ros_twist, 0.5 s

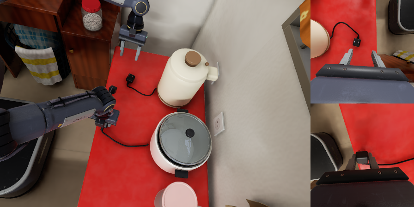R 555 65 48, 0 7 -100, 99 -14 -1, 35. L 609 367 137, -4 -33 -94, -99 14 0, 58. Camera 635 -252 850, 14 48 -87, 98 8 20

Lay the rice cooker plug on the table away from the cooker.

right_twist: {linear: {x: 0.042, y: -0.034, z: -0.002}, angular: {x: 0.00, y: -0.05, z: 0.06}}
right_gripper: {position: 0.000}
left_twist: {linear: {x: 0.000, y: 0.000, z: 0.000}, angular: {x: 0.00, y: 0.00, z: 0.00}}
left_gripper: {position: 0.058}
